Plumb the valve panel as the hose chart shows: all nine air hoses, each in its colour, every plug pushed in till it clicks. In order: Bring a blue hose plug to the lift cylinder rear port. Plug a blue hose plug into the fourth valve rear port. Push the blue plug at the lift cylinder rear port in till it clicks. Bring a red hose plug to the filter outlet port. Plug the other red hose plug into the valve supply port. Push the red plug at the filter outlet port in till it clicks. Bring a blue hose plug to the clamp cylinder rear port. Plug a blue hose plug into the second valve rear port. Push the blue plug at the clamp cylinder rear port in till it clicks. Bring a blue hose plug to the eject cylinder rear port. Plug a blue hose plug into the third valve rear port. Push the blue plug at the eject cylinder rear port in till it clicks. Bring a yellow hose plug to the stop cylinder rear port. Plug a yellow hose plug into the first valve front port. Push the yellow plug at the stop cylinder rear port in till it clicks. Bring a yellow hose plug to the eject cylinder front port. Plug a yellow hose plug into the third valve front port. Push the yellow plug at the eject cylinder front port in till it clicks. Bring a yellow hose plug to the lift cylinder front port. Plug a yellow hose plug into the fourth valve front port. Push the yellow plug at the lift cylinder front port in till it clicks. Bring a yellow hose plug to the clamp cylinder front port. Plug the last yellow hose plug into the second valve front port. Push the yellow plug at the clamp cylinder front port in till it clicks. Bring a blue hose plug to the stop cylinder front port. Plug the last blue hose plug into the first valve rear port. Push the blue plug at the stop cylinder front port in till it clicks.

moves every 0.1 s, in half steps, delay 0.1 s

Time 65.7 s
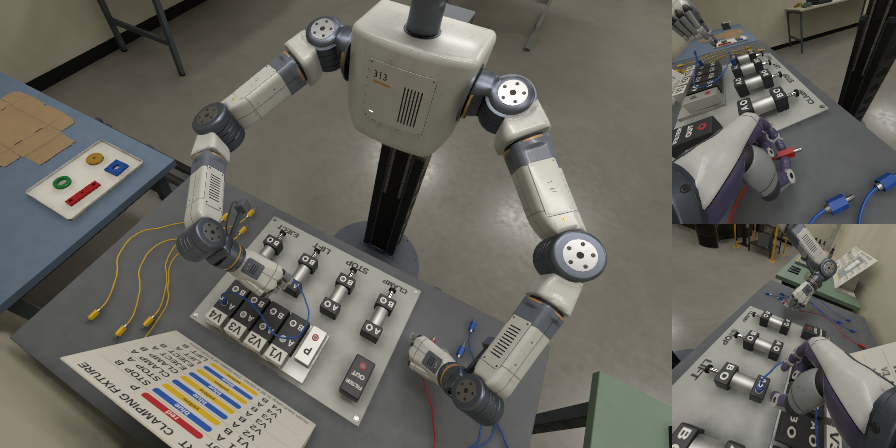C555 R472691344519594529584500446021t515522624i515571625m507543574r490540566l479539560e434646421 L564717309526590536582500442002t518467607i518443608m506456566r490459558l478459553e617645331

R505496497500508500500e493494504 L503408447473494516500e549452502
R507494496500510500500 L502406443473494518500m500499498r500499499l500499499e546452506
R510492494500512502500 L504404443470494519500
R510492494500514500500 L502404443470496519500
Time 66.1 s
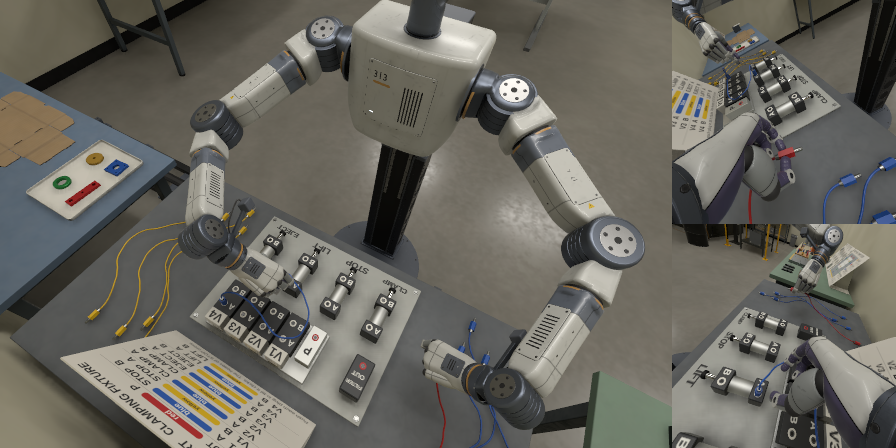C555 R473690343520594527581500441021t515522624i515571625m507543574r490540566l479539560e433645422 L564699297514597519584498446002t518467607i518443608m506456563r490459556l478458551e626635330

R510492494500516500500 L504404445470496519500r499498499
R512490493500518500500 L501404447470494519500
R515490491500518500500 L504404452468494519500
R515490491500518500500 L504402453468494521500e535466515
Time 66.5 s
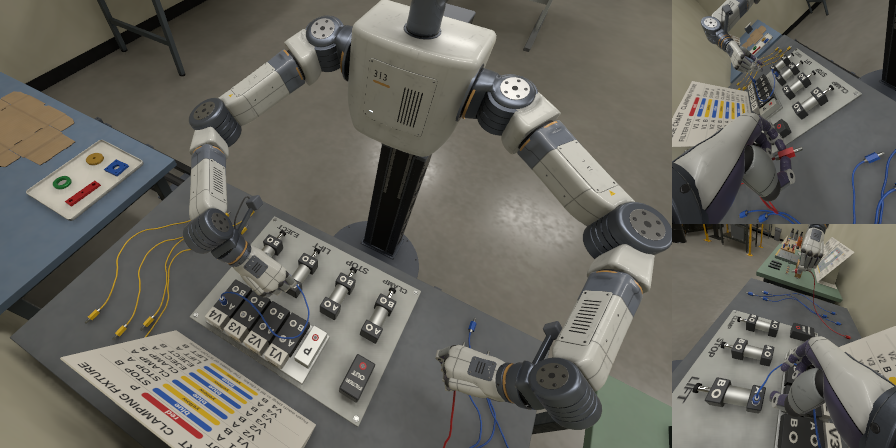C555 R476688341523594525573500432021t515522624i515571625m507543574r490540566l479539560e432645424 L564679285500600498586499449003t518467607i518443608m506455562r489457555l478458551e633627332

R514490493500518500500 L504400453466494520500
R512488493500518500500 L503404455468494521500
R512488493500518500500 L494406459468494521500
R513490491500518500500 L485408463468494521500
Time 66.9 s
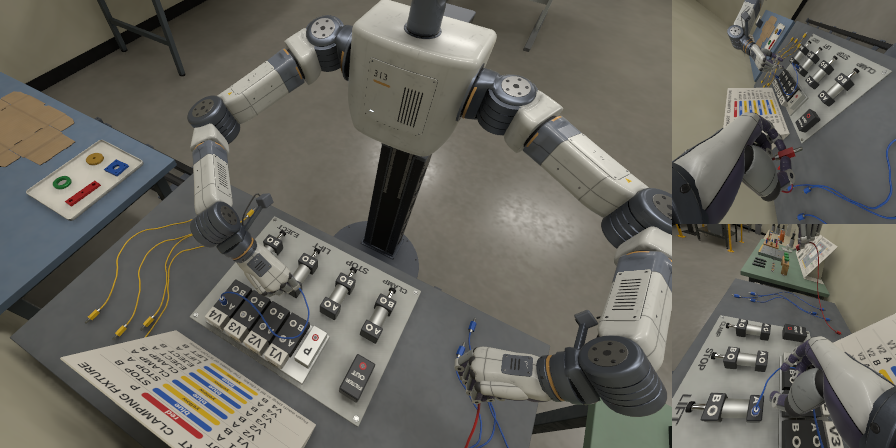C555 R479686340526594522564500423021t515522624i515571625m507543574r490540566l479539560e431644425 L564659275487596474588500453003t518467607i519443608m506455562r489457555l478458551e640621335

R515490491500518502500 L468412471468494519500
R515490491500518502500 L456416477466494518500e504482501
R514488493500518500500 L442422485468496521500
R514488493500518500500 L437426488470496519500t501488493i502512493
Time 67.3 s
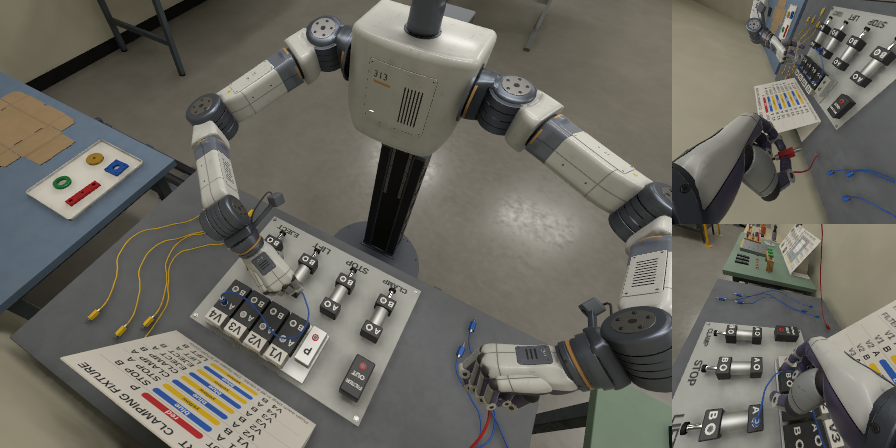C555 R482684338527594519554501416021t515522624i515571625m507543574r490540566l479539560e430643426 L557641268476585453590501456003t518467607i519443608m506455562r489457555l478458551e641618336

R517488492500520500500 L440430491473496518500i502511493
R517488492500520500500 L450434493478496513500t501489494
R518486492500518500500 L466440495485496511500t502488493i500512492
R520484493500518500500 L480444497490498506500t501490495i502511494
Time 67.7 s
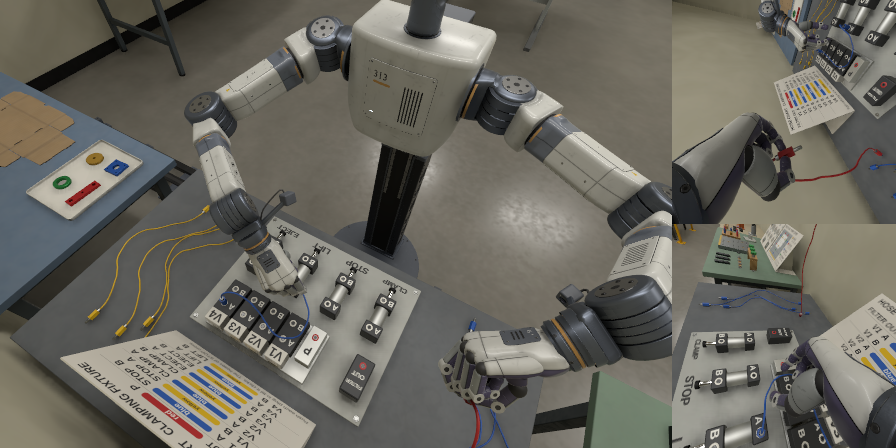C555 R485681336530594515541501409021t515522624i515571625m507543574r490540566l479539560e429642426 L545626266469572439591504458002t518466606i518443608m506455562r489457555l478458551e639616334

R522486493500518500500e497486495 L492448500495500503500i501511493
R522486493500518500500 L498444500498502501500e489476495
R520484493498518500500 L502436499500504502500
R522484493498518500500 L500424500498506501500
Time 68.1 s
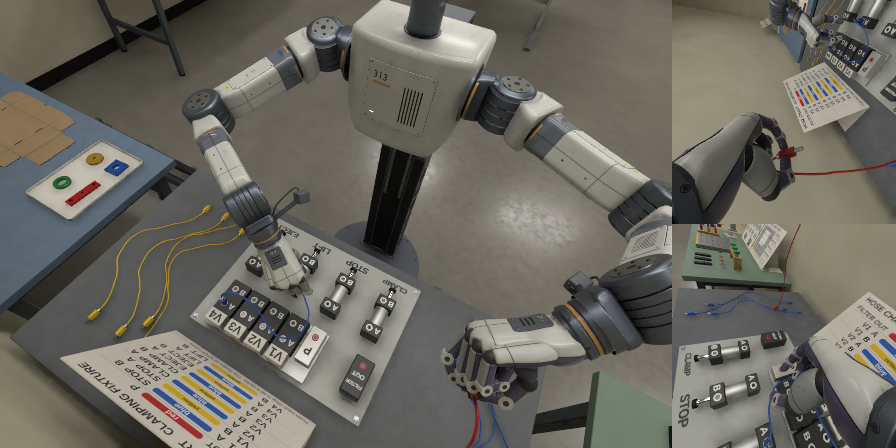C555 R489678334531594511530501404021t515522624i515571625m507543574r490540566l479539560e429640425 L543615266467570436591505458002t518466607i522443608m506455562r489457555l478458551e636613333

R522486495500518500500 L499416504498508500500
R522486495500518498500 L500410508498512500500
R520486493500518498500 L497416520498516501500t502489494i498511493
R522484493498518500500 L493424535495520503500e484468498
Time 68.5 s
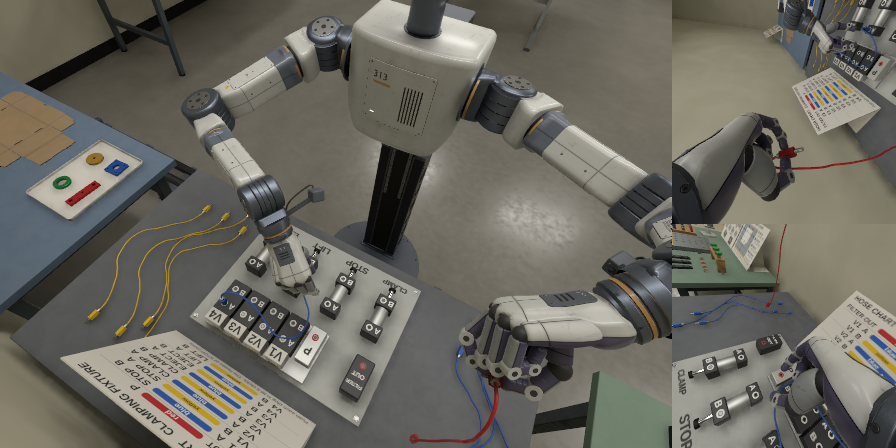C555 R494675333533594506517501401021t515522624i515571625m507543574r490540566l479539560e429638424 L543597267462569438587505452002t517466607i523443608m506455562r489457555l478458551e631607331

R520486493498516500500 L490442555495524503500
R517488496500514500500 L488456571495526503500
R516490496500512500500 L485466583495528503500
R513490497500510500500 L484470589495530503500
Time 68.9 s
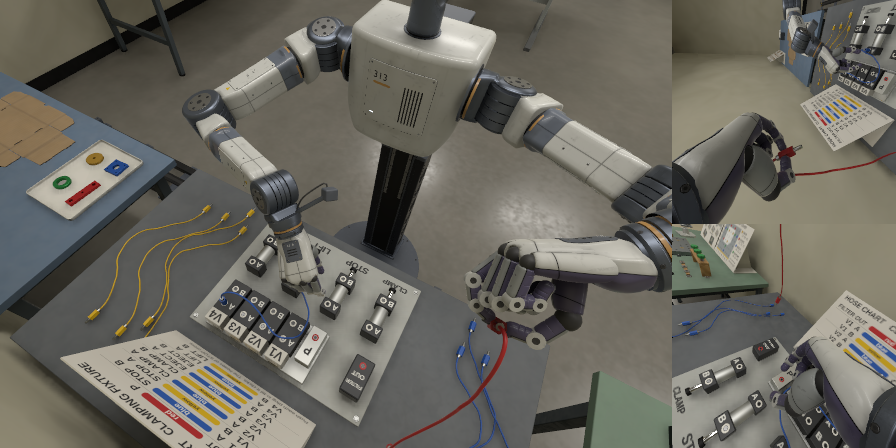C555 R498672332534594502506500400021t515522624i515571625m507543574r490540566l479539560e430638422 L541586279451566443578504437002t518466606i520443608m506455562r489457555l478458551e629603331

R511492497500508500500 L482472588495532503500t503487493i502513491
R509494496500508500500 L481472590495532505500t502485492i502515490
R507496498500506500500 L482472588495532505500t503482490i504517488e498496500
R504498499500504500500 L482474588495532503500t502480488i504519486e494494499
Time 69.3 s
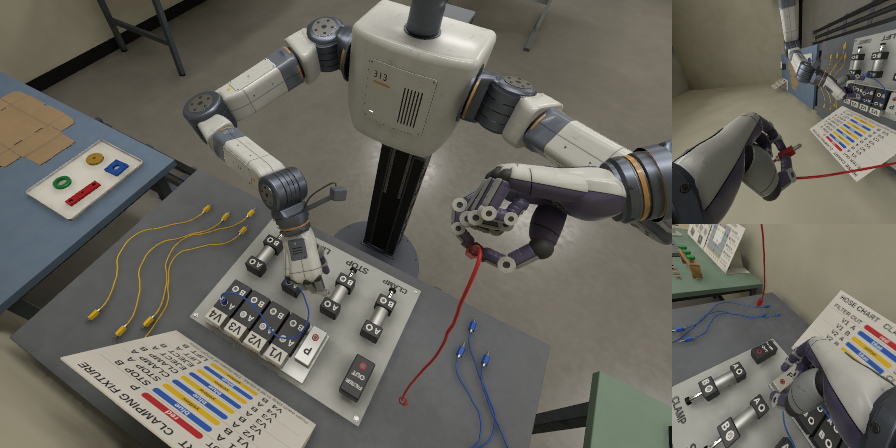C555 R500671331534594500500500400021t515522624i515571625m507543574r490540566l479539560e431638420 L536580298437562452562503422002t519466606i518443608m506455562r489457555l478458551e630603331

L482472588495532503500t502478487i505521485e490490498
L482472588495532503500t502479487e486490497
L484474580495528503500i505521484e486488497
L485480566497524503500t502482490i504518487l500500499
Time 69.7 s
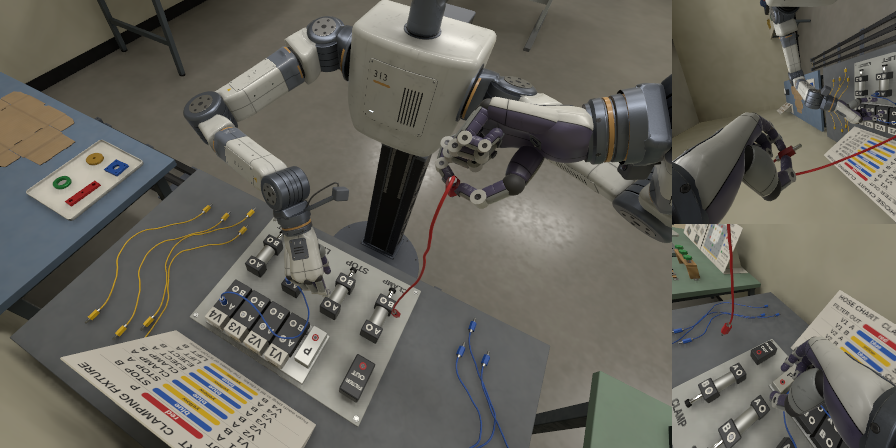C555 R500671331534594500499500400021t515522624i515571625m507543574r490540566l479539560e431638419 L533574316427559465544501410002t519466606i518443608m506455562r489457555l478458551e629601331

L490486547500518502500t501486493i503514490m500499499r500499499
L494492532500512502500t501490495i503511493
L497494514
L499498504500502500500i500512492
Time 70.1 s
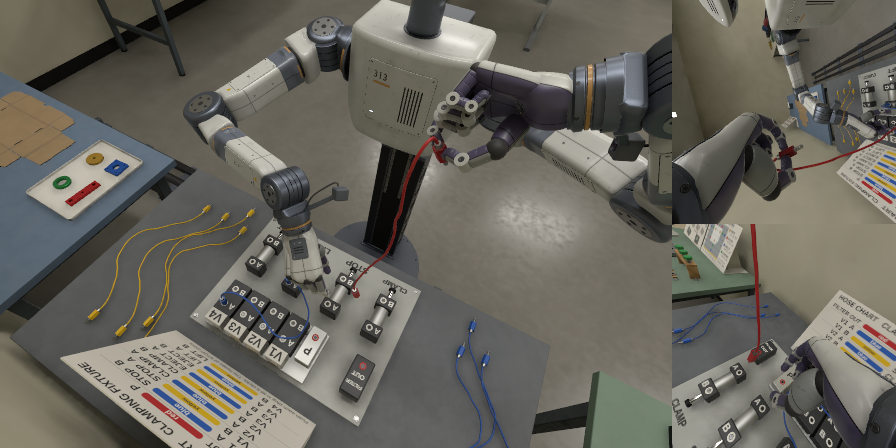C555 R500671331534594500499500400021t515522624i515571625m507543574r490540566l479539560e431637420 L530571326423557472534500406003t519466607i524443608m506454562r490456555l477457550e626600330

hold
L500500500i494511492m500501501r500501501
hold
hold
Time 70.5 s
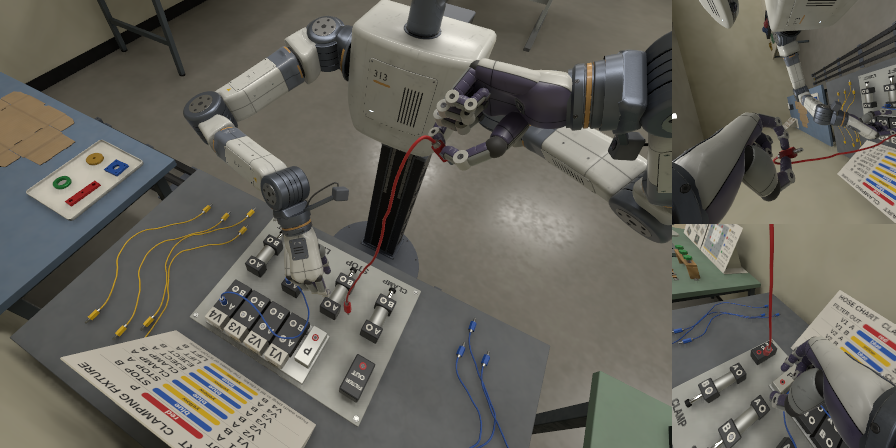C555 R500671331534594500499500400021t515522624i515571625m507543574r490540566l479539560e431637420 L530571326423557473533500406002t518466607i522443608m506455562r490457555l477457550e626600330

Lt502489494i501511493l501501501
hold
hold
hold
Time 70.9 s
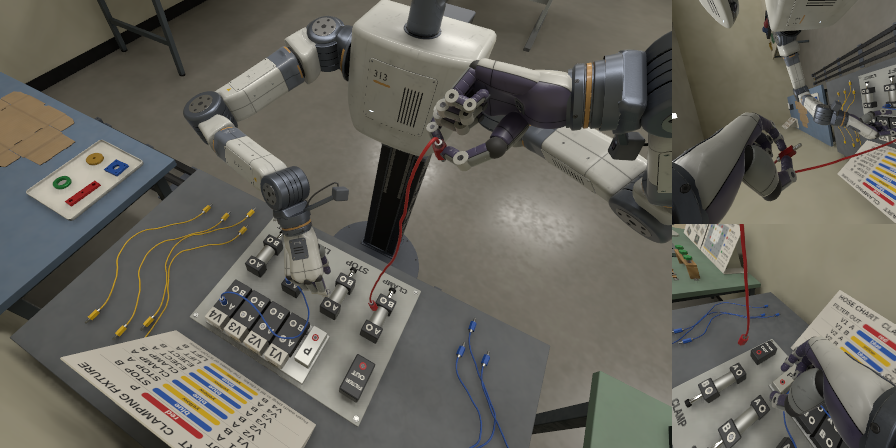C555 R500671331534594500499500400021t515522624i515571625m507543574r490540566l479539560e431637420 L530571326423557473533500406002t520466607i520443608m506455562r490457556l478458551e626600330

hold
hold
hold
hold
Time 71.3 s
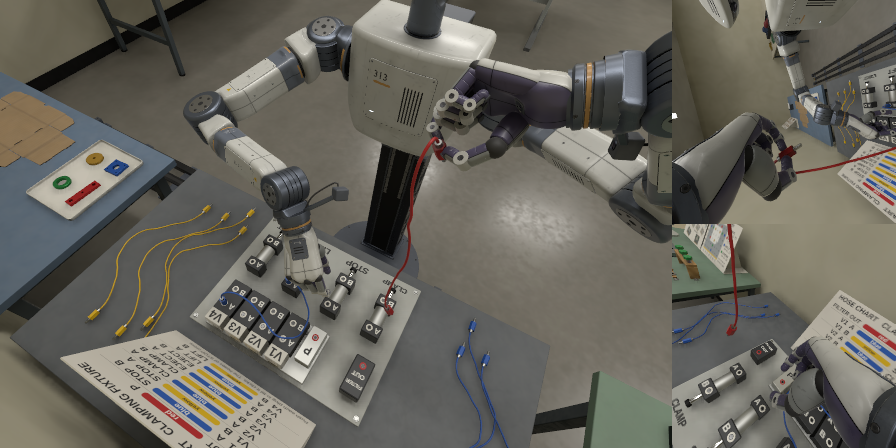C555 R500671331534594500499500400021t515522624i515571625m507543574r490540566l479539560e431637420 L530571326423557473533500406002t520466607i520443608m506455562r490457556l478458551e626600330

hold
hold
hold
hold
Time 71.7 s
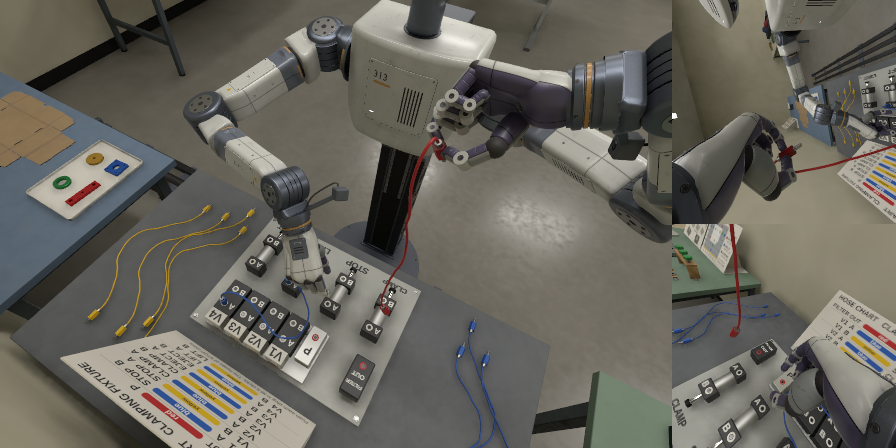C555 R500671331534594500499500400021t515522624i515571625m507543574r490540566l479539560e431637420 L530571326423557473533500406002t520466607i520443608m506455562r490457556l478458551e626600330

hold
hold
hold
hold
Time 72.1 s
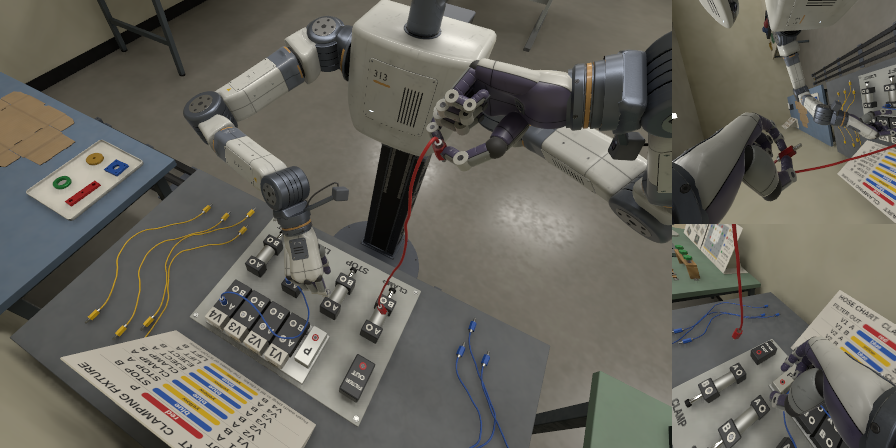C555 R500671331534594500499500400021t515522624i515571625m507543574r490540566l479539560e431637420 L530571326423557473533500406002t520466607i520443608m506455562r490457556l478458551e626600330

hold
hold
hold
hold
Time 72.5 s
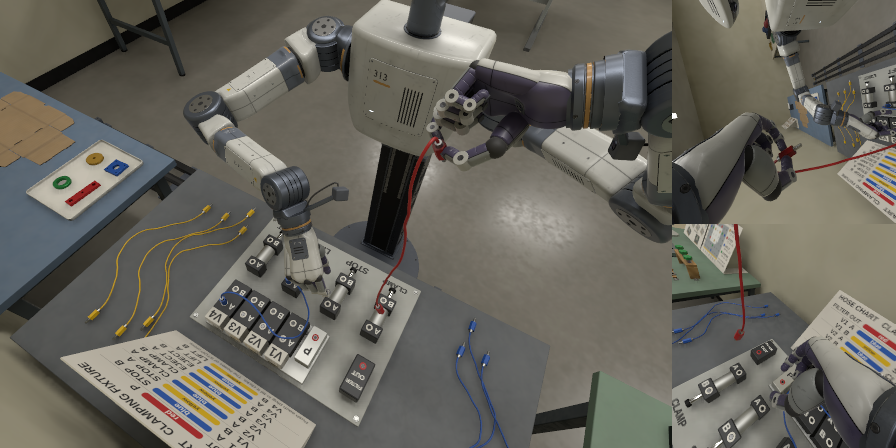C555 R500671331534594500499500400021t515522624i515571625m507543574r490540566l479539560e431637420 L530571326423557473533500406002t520466607i520443608m506455562r490457556l478458551e626600330

hold
hold
Lt501490495i501511492
hold
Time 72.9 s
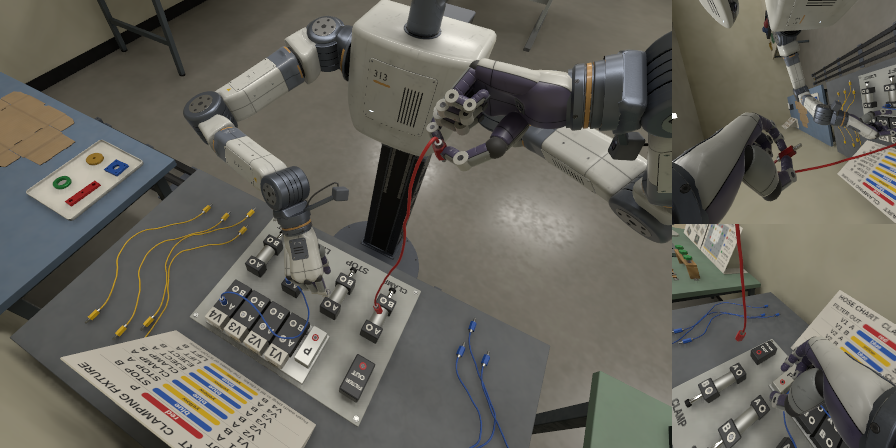C555 R500671331534594500499500400021t515522624i515571625m507543574r490540566l479539560e431637420 L530571326423557473533500406002t520466607i520443608m506455562r490457556l478458551e626600330

hold
hold
hold
hold
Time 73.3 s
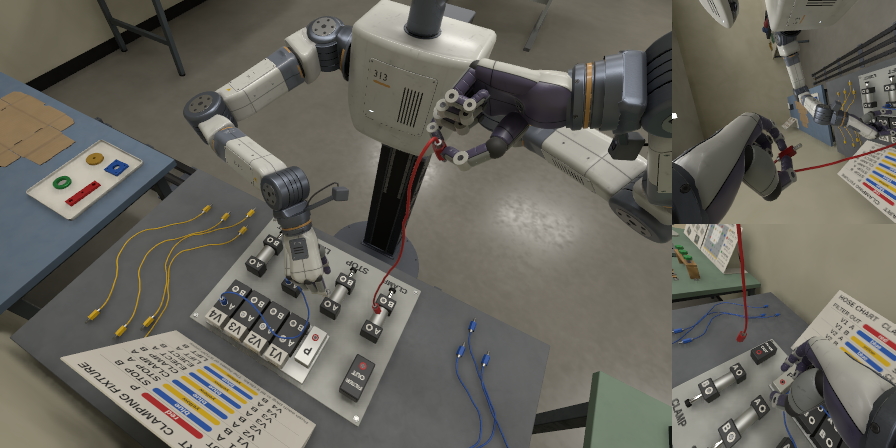C555 R500671331534594500499500400021t515522624i515571625m507543574r490540566l479539560e431637420 L530571326423557473533500406002t520467607i520443608m506455562r490457556l478458551e626600330

R505502495499502496500
R513504489501504490500
R524508479500506484500
R532512471499508479500e518520484
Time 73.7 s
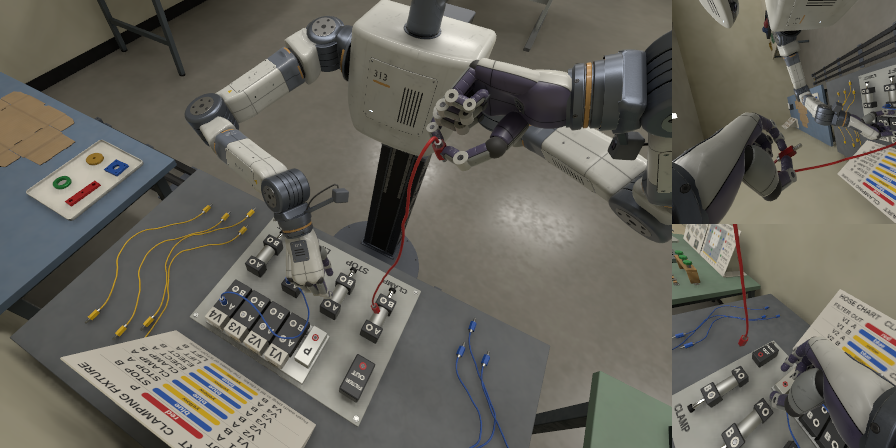C555 R502671329539592499497500400021t515522624i515571625m507543574r490540566l479539560e432639419 L530571326423557473533500406002t520467607i520443608m506455562r490457556l478458551e626600330

R537514468500510475500
R537514468500510475500
R537514468500510475500
R535512470500510475500
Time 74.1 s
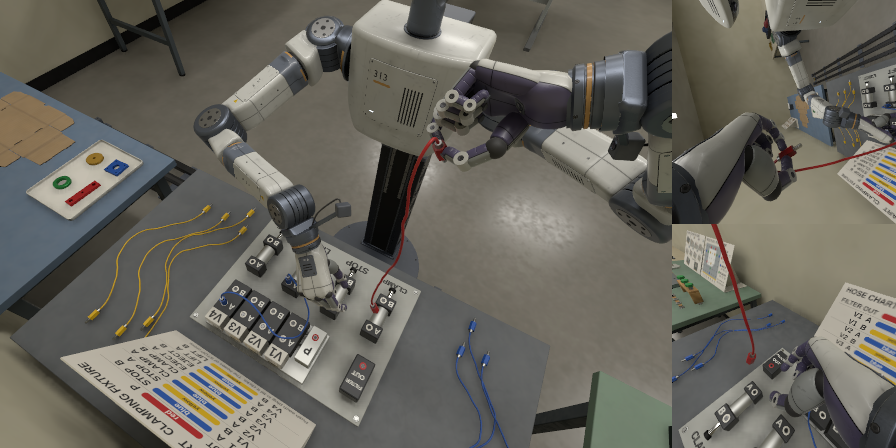C555 R510674323553585496491501400021t515522624i515571625m507543574r490540566l479539560e436644416 L530571326423557473533500406002t520467607i520443608m506455562r490457556l478458551e626600330

R527512476499508479500
R520508485500506485500
R510502492
hold
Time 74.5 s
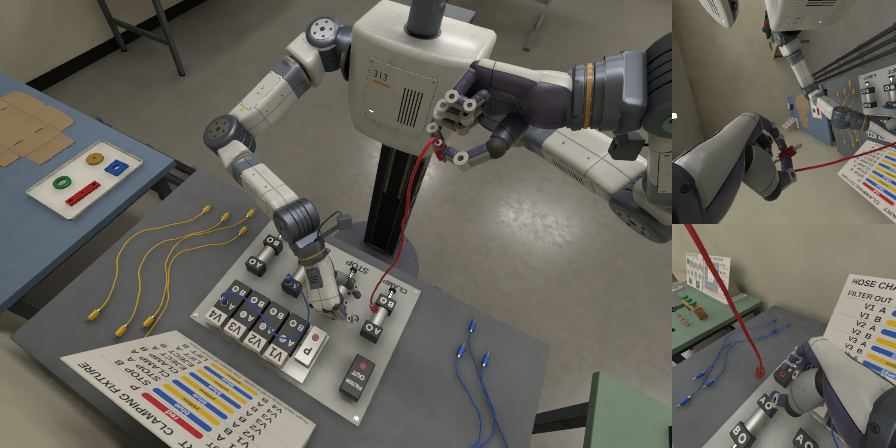C555 R516675318564577494486503401021t515522624i515571625m507543574r490540566l479539560e441649414 L530571326423557473533500406002t520467607i520443608m506455562r490457556l478458551e626600330

hold
R506498500
R513494497
R524490496499498498500
R530488495
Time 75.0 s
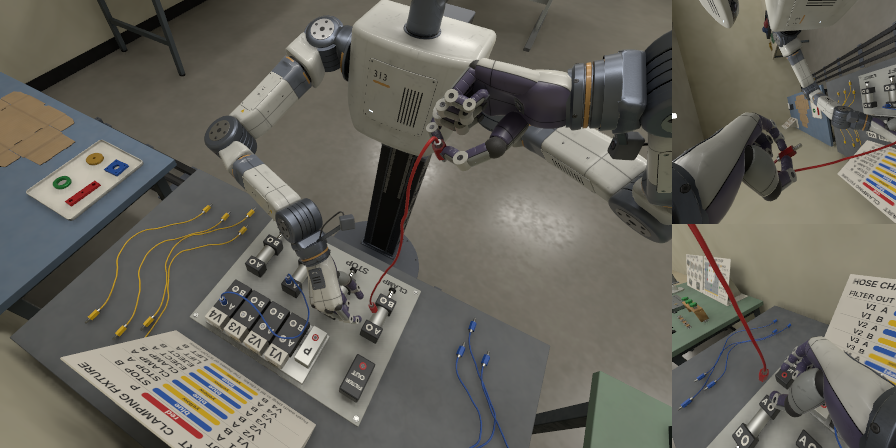C555 R517675318564577493486503401021t515522624i515571625m507543574r490540566l479539560e442649413 L530571326423557473533500406002t520467607i520443608m506455562r490457556l478458551e626600330

R530490497
R521490497
hold
R502498499
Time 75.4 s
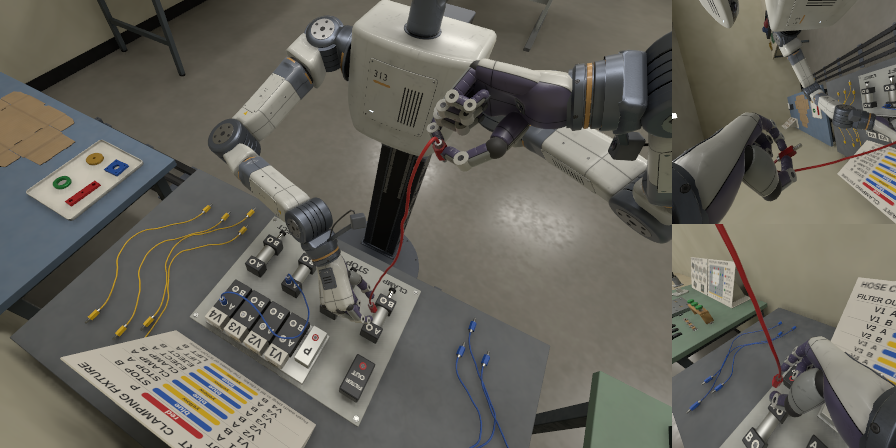C555 R522673317564576493487503401021t515522624i515571625m507543574r490540566l479539560e444649410 L530571326423557473533500406002t520467607i520443608m506455562r490457556l478458551e626600330

hold
hold
hold
R502500500500498500500t500504500i500495500 Lt501491496
Lt500492497i500510493
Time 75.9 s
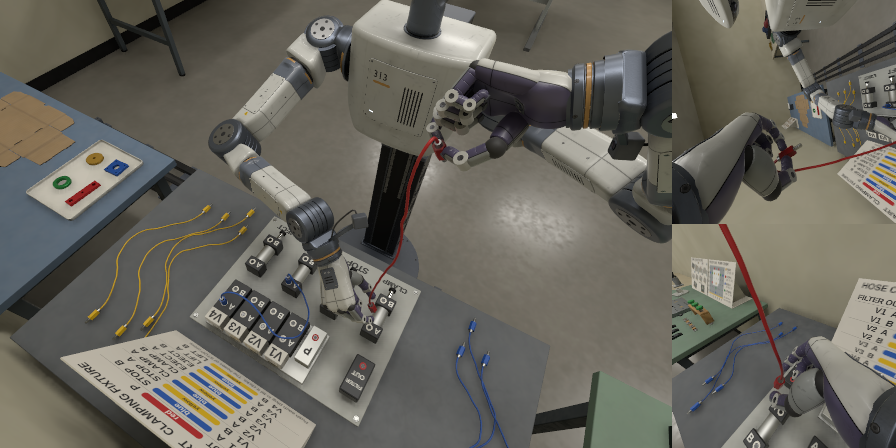C555 R523672317564576493487503401021t515522624i515571625m507543574r490540566l479539560e445649410 L530571326423557473533500406002t520467607i520443608m506455562r490457556l478458551e626600330

R500500500500498500500t500504500i500495500 Lt500493497
R498500501500498502500t500504500i500495500 Li502508495
Rt500504500i500495500
R500500502500498500500t500504500i500495500 Lt500493497
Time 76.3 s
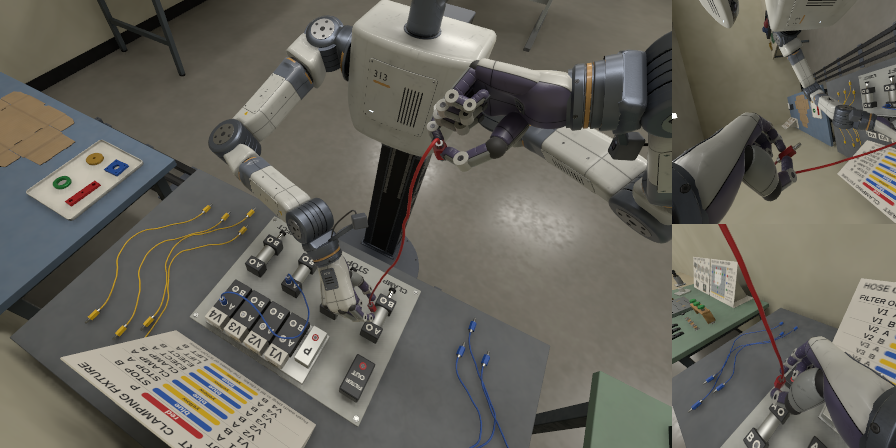C555 R523672317564576494488503401013t515527624i515565625m507543574r490540566l479539560e445649410 L530571326423557473533500406003t520467607i519444608m506455562r490457556l478458551e626600330

Rt500504500i501495500
Rt500504500i501495500
Rt500504500i501495500
Rt500504500i500495500 Lt500494497
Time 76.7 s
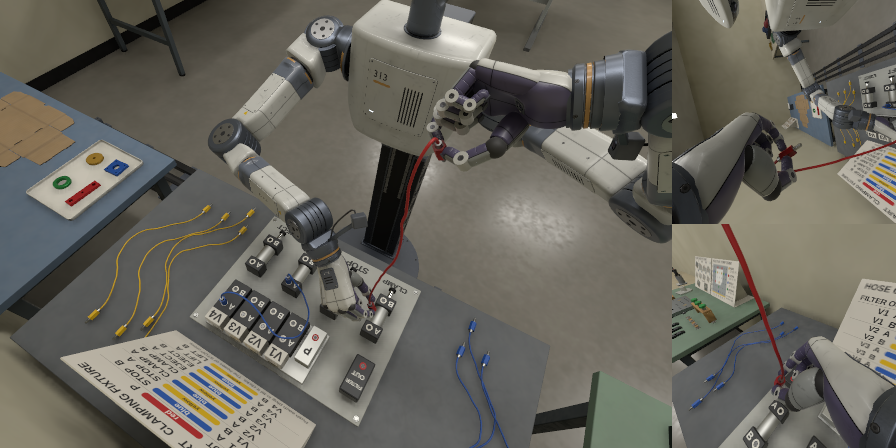C555 R523672317564576495489503401005t515531624i516559626m507543574r490540566l479539560e445649410 L530571326423557473533500406003t520467607i520443608m506455562r490457556l478458551e626600330

Rt500510497i501489496m500500499r500500499l500500499
Rt502521492i504479490m500500497r500500497l501500497 L500502500
R496502499500498502500t504530486i506471484 L502510499500498500500
R488504497500496506500t504529487i505472485m500500497r500500497l501501497 L505522495500494500500
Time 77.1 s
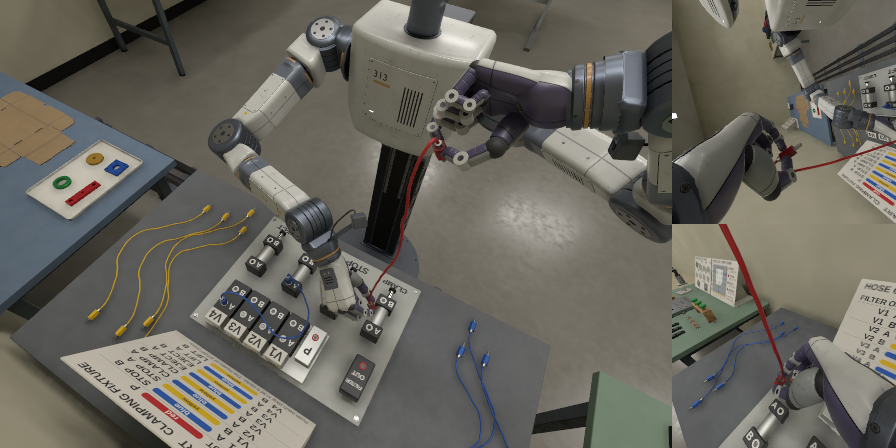C555 R523672317564576495489503401003t515533624i516557626m507543573r490540565l478539559e445649410 L530571326423557473533500406003t520467607i520443608m506455562r490457556l478458551e626600330

R478508497499494510500t505529487i504471485m500500497r500500497l501500497 L509542488500488498500
R470512495498494514500m500500497r500500497l500500498 L513562483502484499500
R458518494499492518500m500500497r500500497l500500498e488478499 L518580480502480499500e559536521
R451520492498488522500 L520590476502478499500e565538529
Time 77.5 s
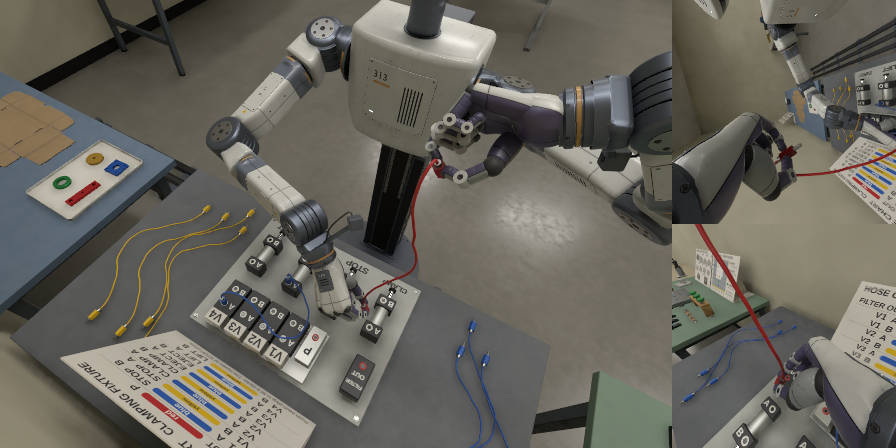C555 R519674317559580497492501400001t514534624i516556625m507543569r490540561l479539555e444647410 L532579323425558468540500408003t520467607i520443608m506455562r490457556l478458551e631604331

R445524490500486525500m500500497r500501497l500501498 L523596475503476497500e564536533
R445526490499486527500 L521598474503474497500e561530536
R449528491498488524500m500500497l500501498 L521598474503474497500
R454530493497490520500t506529487m500501498r499501499l500501499 L520598476502476499500
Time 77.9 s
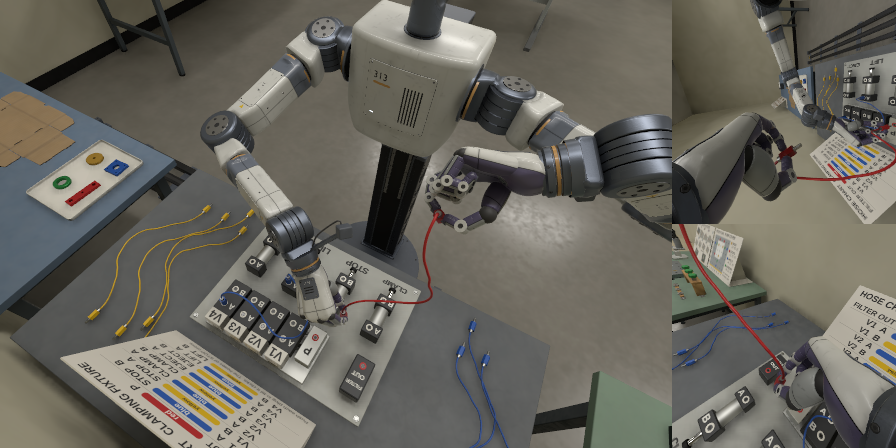C555 R508679315545589501501501400001t514534624i516556625m507544565r490541558l479540552e441643410 L536598318433560457555501417003t520467607i520443608m506455562r490457556l478458551e644612338

R462534496498492514500 L520598476500476498500
R468538496499494510500 L521596474501474496500
R476540496m500501499r500501499l500501499 L521596474503474497500
R480542497 L521598474503474497500
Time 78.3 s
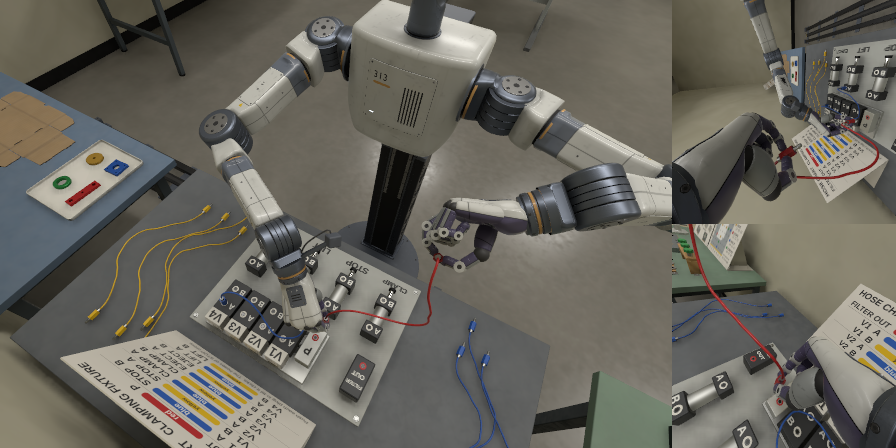C555 R499686314535594502507500400001t514534624i516556625m507545563r490542557l478541551e441643410 L541618312443562446569501428003t520467607i520443608m506455562r490457556l478458551e654616345

R484538498 L519596476502476499500
R486538498 L519596474502476499500t500493497i501509494
R488532499 L521598474503474497500t500494497i501508494
R490526499 L521596474501474496500t500492496i501509493
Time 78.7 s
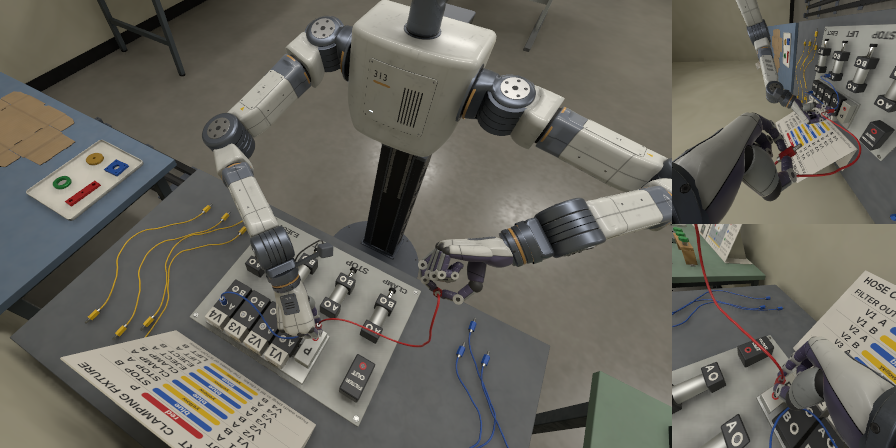C555 R495694313534594502508500400002t514534624i516556625m507545563r490542556l478542551e442647411 L545638307454564438581501441003t520467607i520444608m506455562r490457556l478458551e660618351

R492518498 L518586478500478498500t500490495i502511492
R494512499 L515572481500482498500t500488495i502512492
R498506500 L510552486502486499500t500487493i503513491
L506534491500490498500t500491496i502510494
